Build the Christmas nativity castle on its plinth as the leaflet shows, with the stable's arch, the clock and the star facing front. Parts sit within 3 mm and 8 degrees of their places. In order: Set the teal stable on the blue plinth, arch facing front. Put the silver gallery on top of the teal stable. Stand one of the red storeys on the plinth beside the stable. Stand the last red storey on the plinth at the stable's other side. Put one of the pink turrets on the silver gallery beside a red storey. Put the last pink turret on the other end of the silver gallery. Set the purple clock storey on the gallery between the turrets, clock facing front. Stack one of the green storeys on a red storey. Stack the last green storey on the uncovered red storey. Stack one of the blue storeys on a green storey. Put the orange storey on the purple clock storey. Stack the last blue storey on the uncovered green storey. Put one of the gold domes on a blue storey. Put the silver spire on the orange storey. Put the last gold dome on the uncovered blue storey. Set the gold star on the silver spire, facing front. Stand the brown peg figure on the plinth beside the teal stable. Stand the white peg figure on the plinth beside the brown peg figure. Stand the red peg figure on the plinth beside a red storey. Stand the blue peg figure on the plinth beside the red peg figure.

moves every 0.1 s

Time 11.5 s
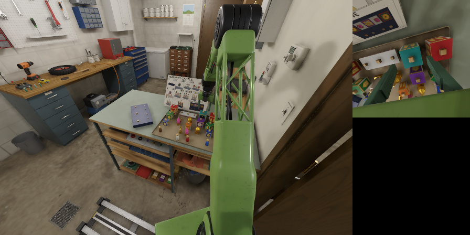C538 R558647467500600501593501463074e551505382 E486538

hold
hold
hold
hold
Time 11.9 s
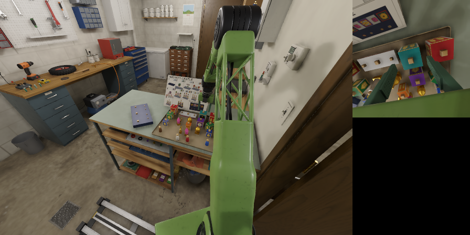C538 R558648466500600501593500463074e551505382 E486538

hold
R500507500
R500514500
R500519501
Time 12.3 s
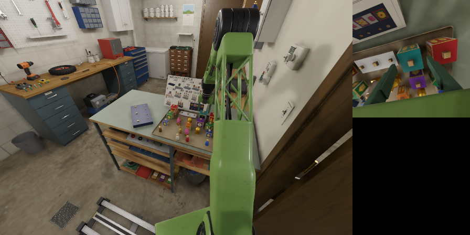C538 R558652466500600501593500463074e551507384 E486538

R500520500
R500518500
R500514500
R500507500
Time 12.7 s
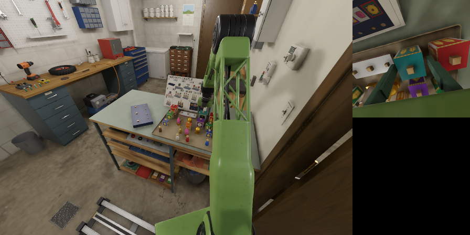C538 R558659466500600500593500463074e551511388 E486538

hold
R500500500
R500500500499500499460
R500500500499500499460
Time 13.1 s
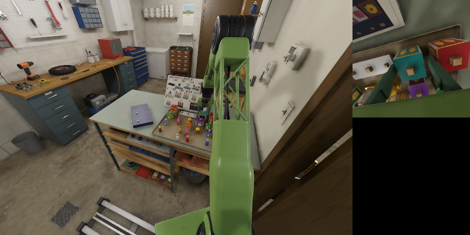C538 R558660466500600500593499463069e551511389 E486538

R500500500500500500460
R500500500500500500460
R500500500500500500490
R500500500500500500490
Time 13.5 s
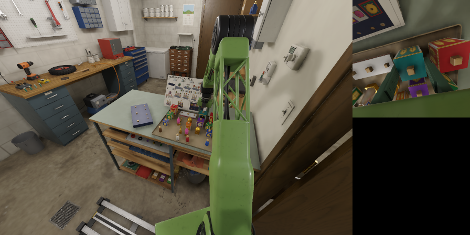C538 R558660466500600500593499463057e551511389 E486538

R500496500500500500490
R500489501
R500479500
R500470500
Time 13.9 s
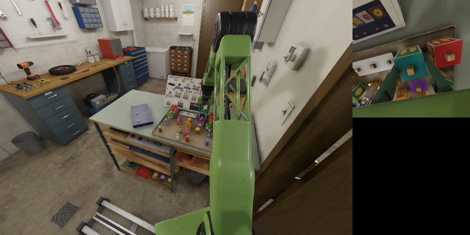C538 R558653467501600500593499463057e551509386 E486538

R500467500
R500470499
R500480500
hold
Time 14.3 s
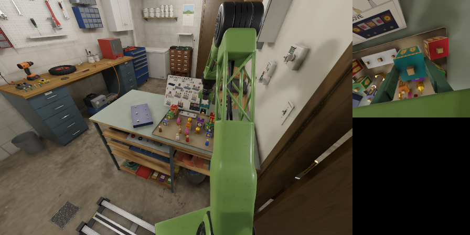C538 R558642467501600500593499463057e550503380 E486538

R500499500
hold
hold
R498489500500499500500
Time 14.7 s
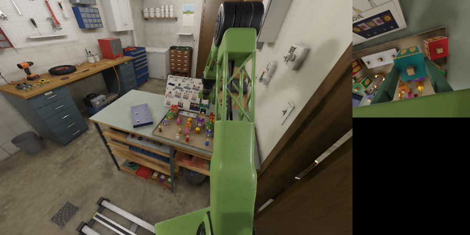C538 R558643467501600500593499463057e550503380 E486538

R493478501500497500500
R480475501500491500500
R468482502500485500500
R460490503500482500500
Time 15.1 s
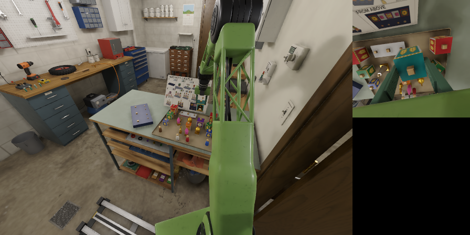C538 R548633467501600500598499479057e546500376 E486538

R459497503500481500500
R458502503500481501500
R458502503500481501500
R459501502500481500500
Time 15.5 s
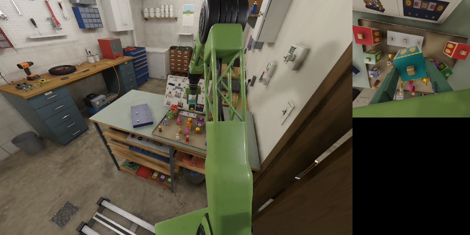C538 R530634468500600500600500508057e536500376 E486538

R459502503500482500500
R458501503500482500500
R459501503500481500500
R459501503500481501500
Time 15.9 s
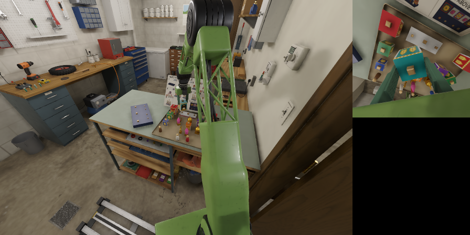C538 R512634470501600500593499535057e526502378 E486538

R459502503500481501500
R458502502500481500500
R458502503500482500500
R459501503500482500500
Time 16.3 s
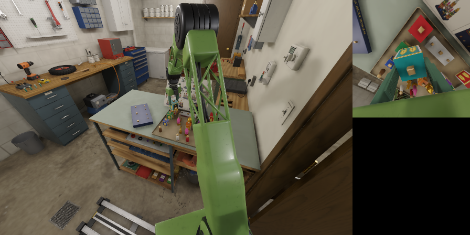C538 R493635471500600500580500560057e516505379 E486538

R459501503500481501500
R459501503500481501500
R459502503500481500500
R458502502500481500500
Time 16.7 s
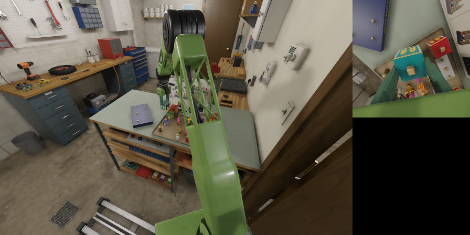C538 R476636472500600500559500580057e507508380 E486538

R459501502500482500500
R459501503501482500500
R459502503500481500500
R459501503500481501500
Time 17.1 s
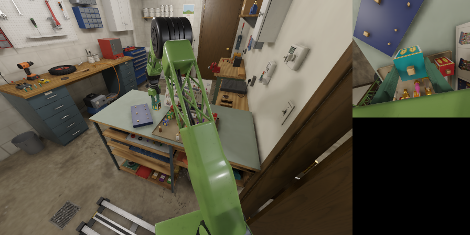C538 R458637473501600500534500594057e496512382 E486538

R459501503500481501500
R459502502500482500500
R458502503500482500500
R458501503500481500500
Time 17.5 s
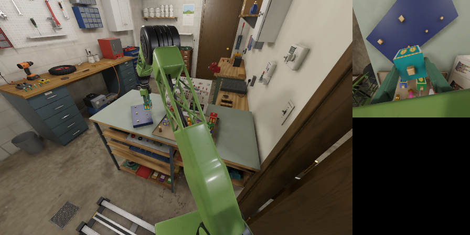C538 R440637474500600500507500600057e486518383 E486538

R459501503500481500500
R459502503500481501500
R460503503500482501500
R460504502501482500500
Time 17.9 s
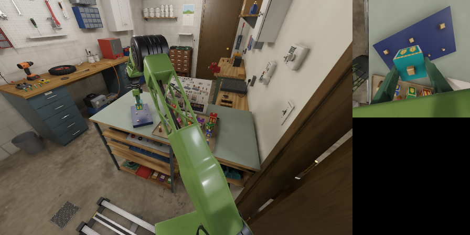C538 R424638475500600500482500598057e476525385 E486538

R463507502501483500500
R476514501500489500500
R490518502
R498513500500499501500
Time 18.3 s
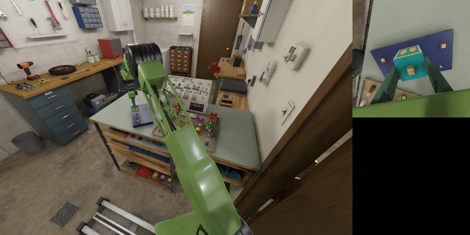C538 R413644476500600500466500594057e469532387 E486538

hold
hold
hold
hold
R501506501
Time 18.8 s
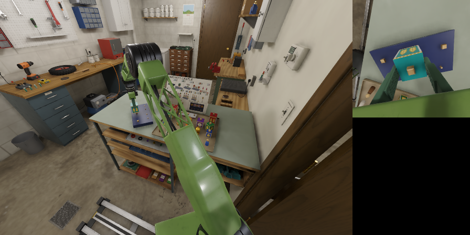C538 R413645476500600500466500594057e469532387 E486538

R502513502500501500500
R502515502
R501512501
R500511500
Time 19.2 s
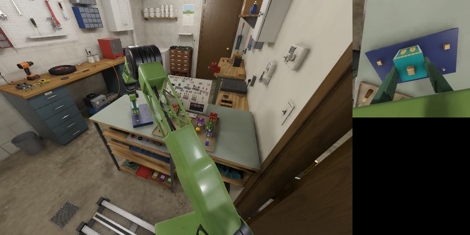C538 R414650476500600500466500594057e468534389 E486538

R500511500
R500506500
hold
R500500500
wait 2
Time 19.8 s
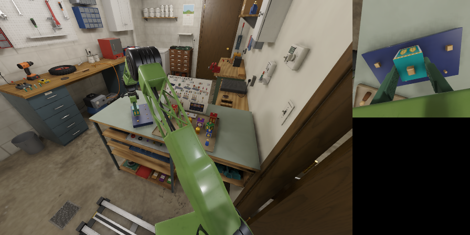C538 R414653476500600500466500594057e468535390 E486538

R500500500500500500513
hold
hold
hold
